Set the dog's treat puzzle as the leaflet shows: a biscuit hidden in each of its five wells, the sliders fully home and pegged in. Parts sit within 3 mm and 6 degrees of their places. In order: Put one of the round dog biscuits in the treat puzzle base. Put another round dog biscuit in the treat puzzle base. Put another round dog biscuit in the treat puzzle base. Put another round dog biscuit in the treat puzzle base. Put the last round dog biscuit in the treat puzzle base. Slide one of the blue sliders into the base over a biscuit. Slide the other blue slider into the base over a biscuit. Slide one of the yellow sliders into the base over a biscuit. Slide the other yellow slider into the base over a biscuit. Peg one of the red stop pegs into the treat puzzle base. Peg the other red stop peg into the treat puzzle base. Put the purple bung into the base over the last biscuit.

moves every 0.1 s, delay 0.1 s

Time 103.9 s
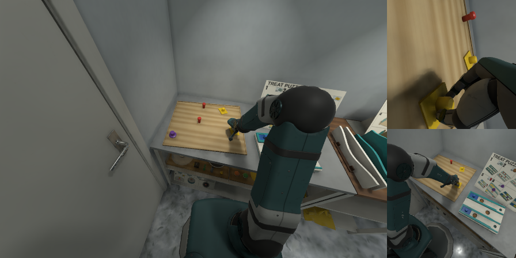C550 R568662387539591516463500593010t515529624i515565625m506544570e555543299

R502499502497514512500
R502499501497514512500
R502499501498515512500
R502499501498515512500
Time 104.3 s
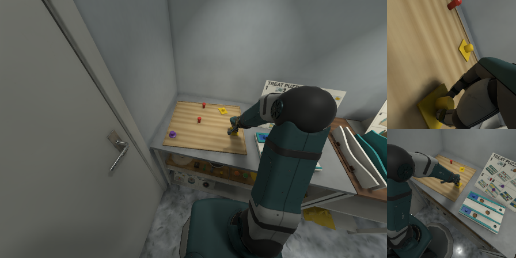C550 R568661387524597504483500598010t515529624i515565625m506544570e555543300

R503500501499515512500
R503500500500516511500
R502500500501516511500
R502500500501516511500
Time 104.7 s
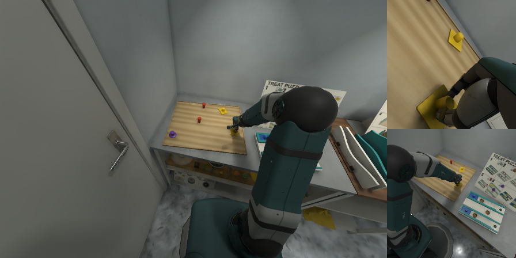C550 R569661387508600500505500600010t515529624i515565625m506544570e556544300

R502500500502515511500
R503500499502515510500
R503500499503516510500
R503500499504516511500
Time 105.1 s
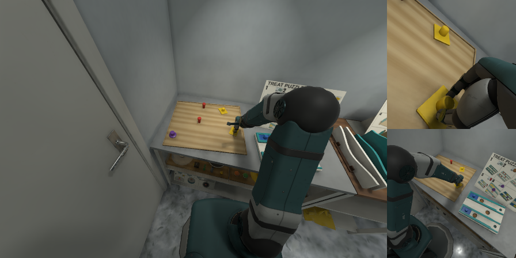C550 R569661388491600503530500595010t515529624i515565625m506544570e557544300

R502500499505515511500
R502500498505515510500
R502500498506515510500
R502501498506515510500
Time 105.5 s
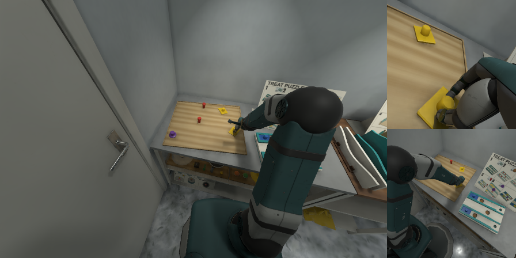C550 R569661387479597512548500588010t515529624i515565625m506544570e558543299

R501501498506514510500
R501501498506512509500
R501500498505508506500
R501500499
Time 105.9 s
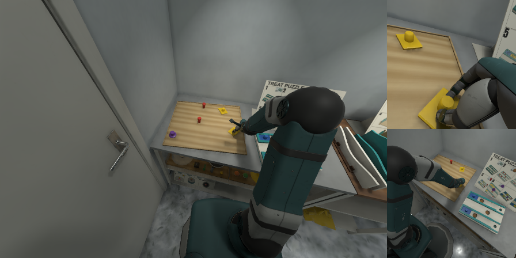C550 R569661387470592524564501577010t515529624i515565625m506544570e558543299

R501500500501501501500
hold
R500500500
R500500500501501501500
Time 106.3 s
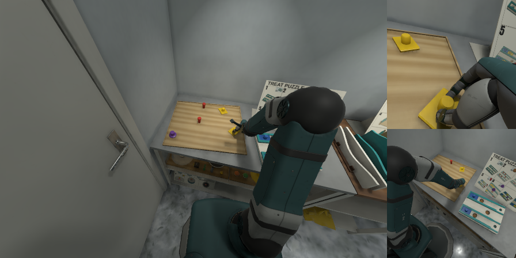C550 R569661387469591527565500576010t515529624i515565625m506544570e558543299

R500501499503504503500
R501501498505506505500
R501501498505507505500
R500492499504505504500
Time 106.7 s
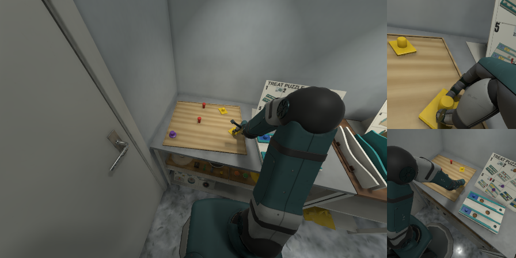C550 R569661387466588533570500572010t515529624i515565625m506544570e559543299

R501478500501501501500
R508465498499500498500
R520460495497502498500
R534467492497505498500
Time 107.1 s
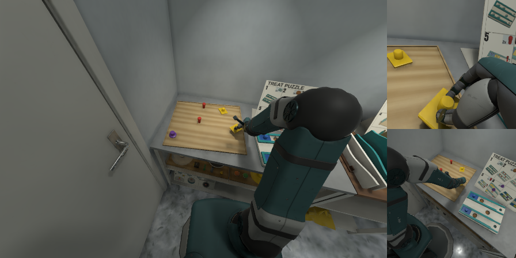C550 R573649386467588534572500569010t515529624i515565625m506544570e558538290

R547482489498509499500
R554494487499511499500
R557499486500512500500
R557500485500512500500
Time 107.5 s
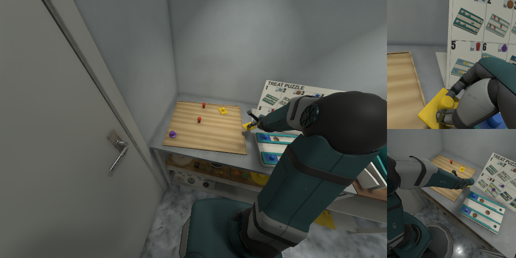C550 R590645382472589537580500560010t515529624i515565625m506544570e560537285

R558500485500512500500
R559501485500512499500
R559501485500512499500
R559501485500512500500
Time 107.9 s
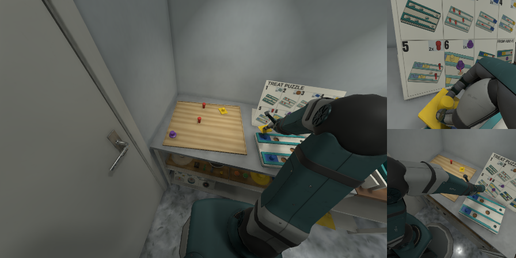C550 R613645377479589541589500546010t515529624i515565625m506544570e567538285

R559500485500511500500
R559500484500511499500
R559500484500510499500
R559500484500510499500
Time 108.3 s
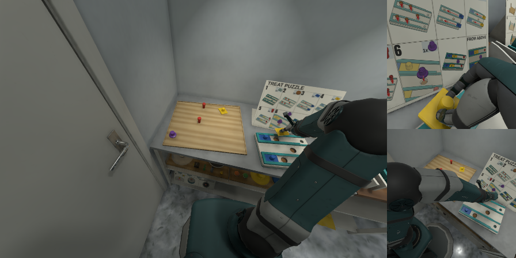C550 R637645372485589544595501531010t515529624i515565625m506544570e574541286

R558501484500510500500
R557503485500509500500
R554506485500508499500
R545512488500507499500
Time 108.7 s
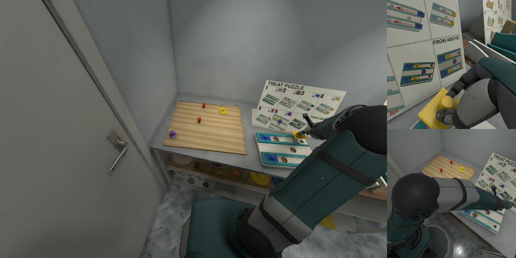C550 R662646367491589545598501517010t515529624i515565625m506544570e587547288

R529518491
R515517495500502499500
R506509497
hold
